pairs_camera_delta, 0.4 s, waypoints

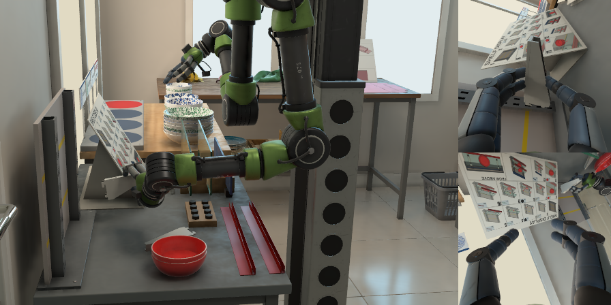R -189 -248 1957, -56 68 -48, 59 -8 -80, 52, tips 0 -35 145, 12 34 147, -12 34 147. L -261 75 1579, -51 -17 84, 16 95 28, 24, tips 0 22 144, 12 -19 146, -12 -20 146. Base. Camera 591, 2 -96 -28

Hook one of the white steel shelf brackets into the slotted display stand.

R: position x=+0 y=-1 z=+0 rotation rx=-0.2 ry=+0.3 rz=+0.0 grip=+1 thumb thumb_x=+0 thumb_y=+0 thumb_z=+0 index index_x=+0 index_y=+0 index_z=+0 middle middle_x=+0 middle_y=+0 middle_z=+0 | L: position x=-40 y=+18 z=+9 rotation rx=+5.8 ry=+3.3 rz=+8.7 grip=-15 thumb thumb_x=+0 thumb_y=-25 thumb_z=-10 index index_x=+0 index_y=+20 index_z=-7 middle middle_x=+0 middle_y=+24 middle_z=-10 | base forward=+1 left=+0 turn_left=+0.0
